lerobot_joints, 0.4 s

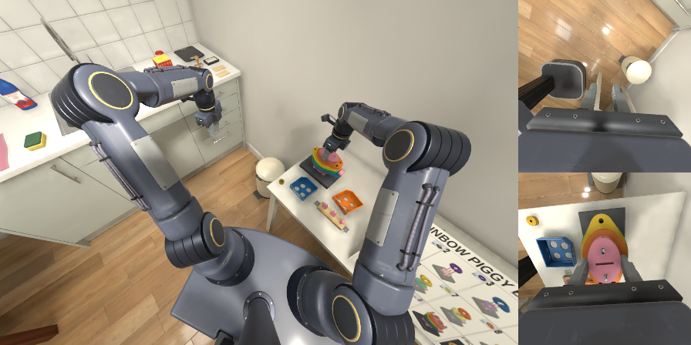R joints -19 57 -12 65 -11 63 -44, 597 -88 140, 0 0 -100, 88 -47 0, 56. L joints 34 25 21 86 -30 68 86, 469 401 219, 0 0 -100, 100 0 0, 29. Torso joints 590. Base. Camera 38 27 749, 49 19 -85, 37 -93 0
{"right_j1.pos": -19.4, "right_j2.pos": 57.4, "right_j3.pos": -11.9, "right_j4.pos": 64.6, "right_j5.pos": -10.7, "right_j6.pos": 63.3, "right_j7.pos": -44.0, "right_grip.pos": 51, "left_j1.pos": 33.6, "left_j2.pos": 24.9, "left_j3.pos": 20.7, "left_j4.pos": 86.3, "left_j5.pos": -30.3, "left_j6.pos": 67.8, "left_j7.pos": 86.1, "left_grip.pos": 26, "t1.pos": 590.0, "forward.pos": 0.0, "left.pos": 0.0, "turn_left.pos": 0.0}

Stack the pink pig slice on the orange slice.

{"right_j1.pos": -19.3, "right_j2.pos": 57.6, "right_j3.pos": -11.9, "right_j4.pos": 64.4, "right_j5.pos": -10.7, "right_j6.pos": 63.4, "right_j7.pos": -44.1, "right_grip.pos": 65, "left_j1.pos": 33.5, "left_j2.pos": 24.9, "left_j3.pos": 20.7, "left_j4.pos": 86.2, "left_j5.pos": -30.3, "left_j6.pos": 67.8, "left_j7.pos": 86.1, "left_grip.pos": 26, "t1.pos": 590.0, "forward.pos": 0.0, "left.pos": 0.1, "turn_left.pos": 0.0}
